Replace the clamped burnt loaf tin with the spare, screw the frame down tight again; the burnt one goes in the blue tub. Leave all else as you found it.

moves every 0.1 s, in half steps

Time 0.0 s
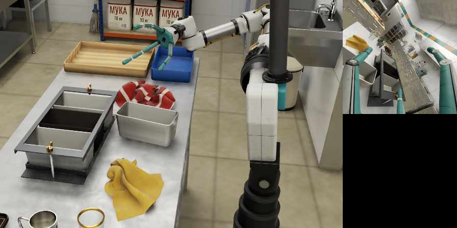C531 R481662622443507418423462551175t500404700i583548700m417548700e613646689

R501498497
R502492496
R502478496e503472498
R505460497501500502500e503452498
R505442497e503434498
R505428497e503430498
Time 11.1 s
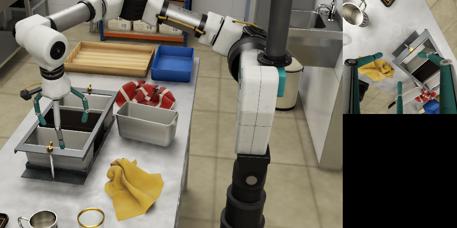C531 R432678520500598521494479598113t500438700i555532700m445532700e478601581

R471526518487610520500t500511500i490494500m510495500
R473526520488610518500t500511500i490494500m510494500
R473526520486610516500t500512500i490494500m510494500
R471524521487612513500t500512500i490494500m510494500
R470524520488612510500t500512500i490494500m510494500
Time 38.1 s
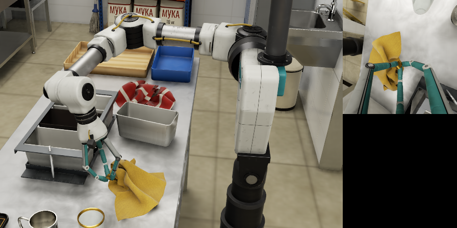C531 R463713509524597498409523534005t500490699i507505699m493505699e476630593

R396508427501500513500
R379518442503500515500t500509497i489493495m511493495
R381530467500500514500t500511496i488492494m512492494
R395540489500500512500t500512496i486491494m514491494
R431548500499500510500t500513495m515490493
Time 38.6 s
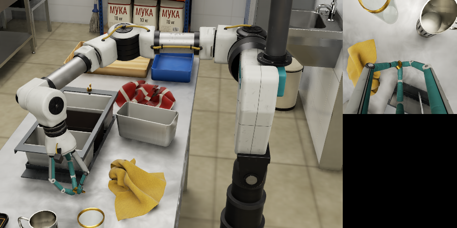C531 R440718499517599499407516534004t500490699i506504698m493505698e473633575

R463548502i486491494
R487536499t500511496i488493495m513492494
Rt500508498i491494497m510493496
hold
R502500499i491494496
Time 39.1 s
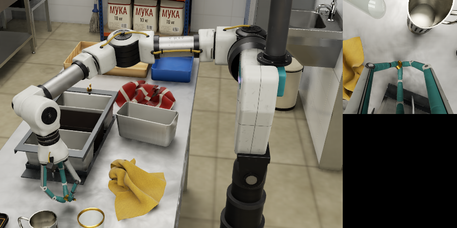C531 R434725499514599499407514534005t500490699i507505699m493505699e473637573

hold
Rt500508497m509494496
Ri492495496
Ri493495497
R502502499i492494496
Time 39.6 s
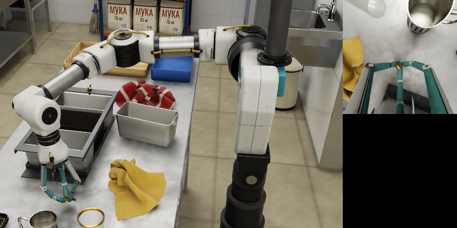C531 R434725499514599499407514534005t500490699i507505698m493505699e473637573

R502506499t500508497i491493496m510493496
R502510499
R502510496
R502510496t500509497i490494496
R503510498
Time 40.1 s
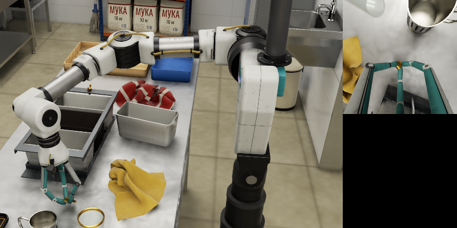C531 R434727499514599499407514534005t500490699i507504698m494505699e473638573

R502510499
R502508499
hold
hold
hold
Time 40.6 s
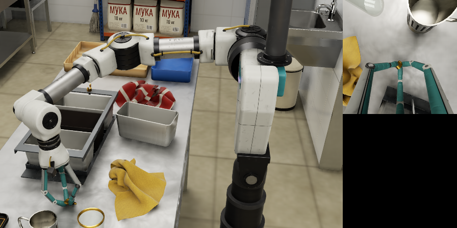C531 R435728499514599499407514534005t500490699i507505698m493505699e473639573

hold
hold
hold
Rt500504499i495497498m505497498
Rt500499500i499500500m500500501
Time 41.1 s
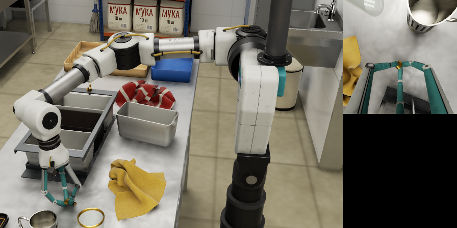C531 R435728499514599499407514534005t500490699i507505698m493505699e473639573

Ri501500500m499500500
Rt500498500i501501500m499501500
Rt500498500i502501500m498501499
Rt500497500i502501500m498501500
Rt500491500i508504500m491504500
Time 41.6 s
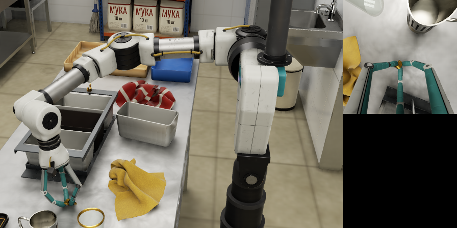C531 R435728499514599499407514534011t500487699i509507699m491507699e473639573

Rt500486500i513507500m487507500
Rt500486500i515508500m485508500
Ri510505501
hold
Rt500499501
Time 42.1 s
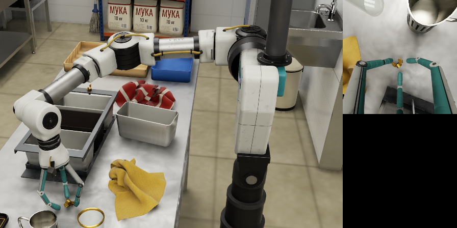C531 R435728499514599499407514534046t500470699i525515699m474516699e473639573

Ri502501500
hold
Ri503501501
R502498499i502501501
hold
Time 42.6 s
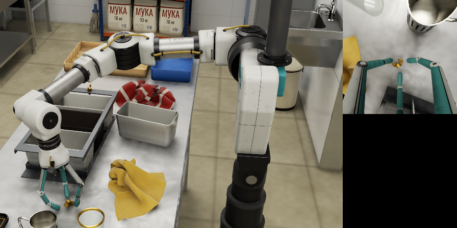C531 R435728499514599499407513534048t500469700i526515699m474516699e473639573

R502496499
Ri502501500
R501494497
R502492496i501500500
R502488496i499500500
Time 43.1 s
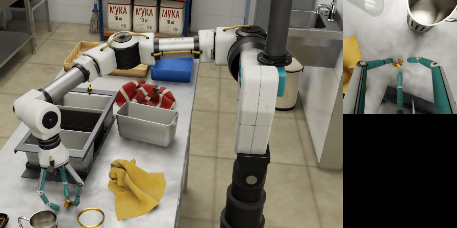C531 R434728499514599499407514534049t500469700i528516700m474516699e473638573

R503482498
R502474499
R502458499501500502500
R503440498500500504500
R505412497501500509500e499440513
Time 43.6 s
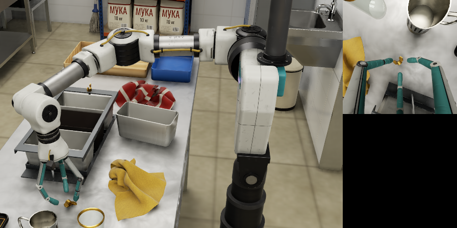C531 R434722499513599499407513534049t500469700i527516700m474516699e473635574

R505382497500500512500
R506360498501500513500
R506350498503500515500
R506362498501500513500
R505388497502500511500
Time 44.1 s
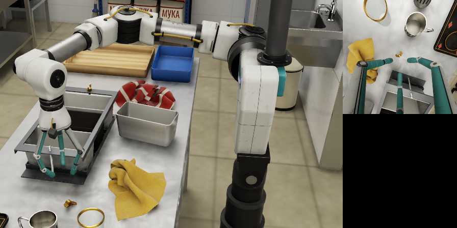C531 R434695499503600499406503534049t500469700i527516700m474516699e474617578

R504422500502500506500
R503456498
R502480499501500502500
hold
hold
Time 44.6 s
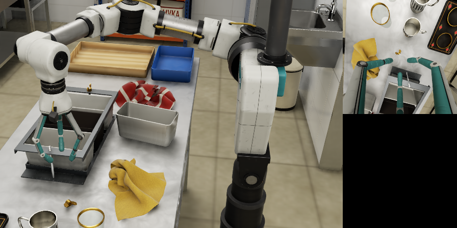C531 R434686499500600500406500534049t500469700i527516700m474516699e475612579

hold
hold
hold
hold
B500497500
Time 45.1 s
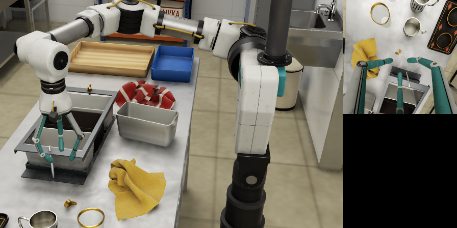C531 R434686499500600500406500534049t500469700i527516700m474516699e475612579

B499489500
B498478500
B497467500
B496457500
B495448500
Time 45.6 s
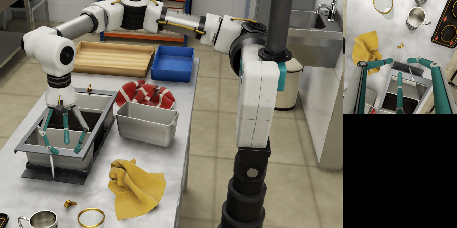C531 R437686511500600501406500534049t500469700i527516700m474516699e478612594

B494442499
B494438499
B494437500
B494436500
B494438499
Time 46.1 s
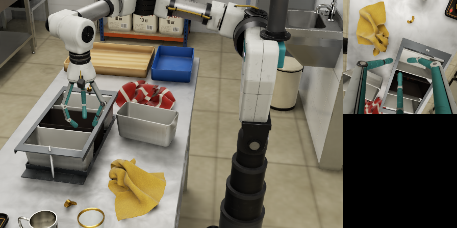C531 R444686547500600500406500534049t500469700i527516700m474516699e485612627

B494441499
B495447500
B496454500
B497464499
B497474499
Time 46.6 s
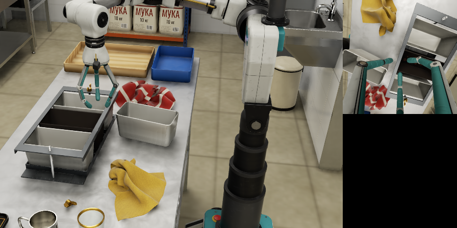C531 R450686575500600499406500534049t500469700i527516700m474516699e490612652

B498485500
hold
hold
hold
hold
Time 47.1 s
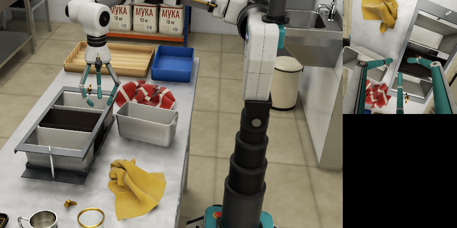C531 R450686576500600500406500534049t500469700i527516700m474516699e491612655

hold
R499498517500518500500t500503500i498499500m501499501 B500500500
R494500528500540500500t500505500i496497500m503497501
R487502539500566500500i496497500m504497500
R485502550500586500500t500504499i495497499m505497499
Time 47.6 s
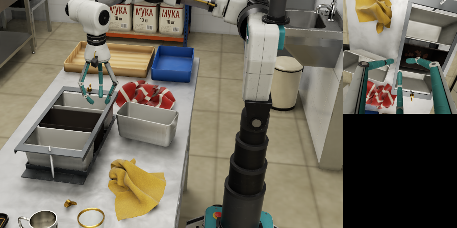C531 R449686580500600500414500550040t500474700i523513700m476513700e492612659

R481502560500602500500t500501500i499499500m502499500
R480502565500610500500
R478504566500614500500t500499500
R478504569500616500500
R478504569500616500500e512494545
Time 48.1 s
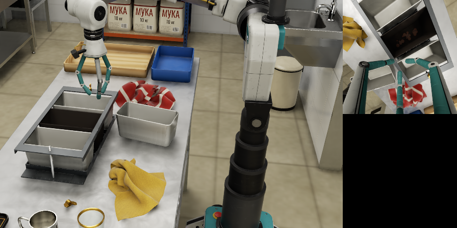C531 R445687594500600500472500596038t500475699i522512700m478512700e494611668

R478504569500616500500e513492542
R480504568502616499500e514492541
R480504568502616499500e514492536
R477504567503614501500e513498535
R477502567501614502500e514498536
